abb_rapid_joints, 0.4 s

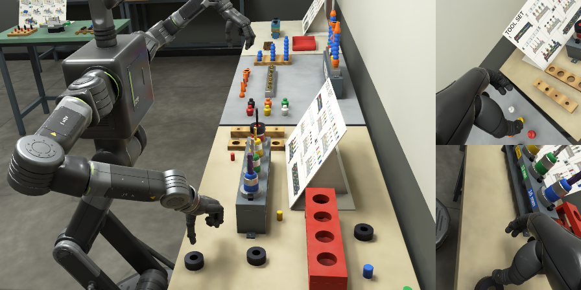R joints 99 91 -128 119 104 -35 -48, 303 -325 59, 0 0 -100, 50 86 0, 72, tips 15 3 124, 24 90 125, 6 91 126, -10 41 66, -21 39 60. L joints 147 100 -112 113 98 -88 -3, 331 449 343, 0 0 -100, -94 34 0, 57, tips 15 -11 124, 24 -83 126, 6 -83 125, -10 -40 66, -22 -40 59. Torso joints 377. Base. Camera 531 -1297 832, -16 87 -46, 99 14 -7
T_ROB_R: MoveAbsJ [98.9,90.5,-128.2,119.1,104.0,-34.6,-47.5], vmax, fine, tool0;
T_ROB_R: g_MoveTo 71.8;
T_ROB_R: Set_thumb [15.2,3.4,124.2];
T_ROB_R: Set_index [23.6,89.8,125.4];
T_ROB_R: Set_middle [6.1,90.6,125.5];
T_ROB_R: Set_ring [-9.6,40.7,65.5];
T_ROB_R: Set_little [-21.5,39.1,59.7];
T_ROB_L: MoveAbsJ [147.4,99.8,-112.3,112.5,97.8,-88.1,-2.8], vmax, fine, tool0;
T_ROB_L: g_MoveTo 56.8;
T_ROB_L: Set_thumb [15.3,-11.1,124.5];
T_ROB_L: Set_index [23.5,-82.9,126.0];
T_ROB_L: Set_middle [6.2,-82.8,125.0];
T_ROB_L: Set_ring [-9.7,-39.9,65.9];
T_ROB_L: Set_little [-21.8,-39.6,59.1];
Set_torso [377.3];
Set_base [0.0,0.0,0.0];

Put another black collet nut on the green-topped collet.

T_ROB_R: MoveAbsJ [99.0,90.5,-127.8,117.4,108.5,-37.0,-54.5], vmax, fine, tool0;
T_ROB_R: g_MoveTo 72.1;
T_ROB_R: Set_thumb [15.3,3.3,124.2];
T_ROB_R: Set_index [23.6,90.0,125.4];
T_ROB_R: Set_middle [6.1,90.8,125.6];
T_ROB_R: Set_ring [-9.6,40.7,65.6];
T_ROB_R: Set_little [-20.7,38.7,59.3];
T_ROB_L: MoveAbsJ [147.3,99.8,-112.4,112.6,97.7,-87.9,-2.7], vmax, fine, tool0;
T_ROB_L: g_MoveTo 56.9;
T_ROB_L: Set_thumb [15.3,-10.5,124.1];
T_ROB_L: Set_index [23.5,-83.4,125.9];
T_ROB_L: Set_ring [-9.7,-39.8,65.9];
T_ROB_L: Set_little [-21.7,-39.6,59.1];
Set_base [0.1,-0.1,0.0];
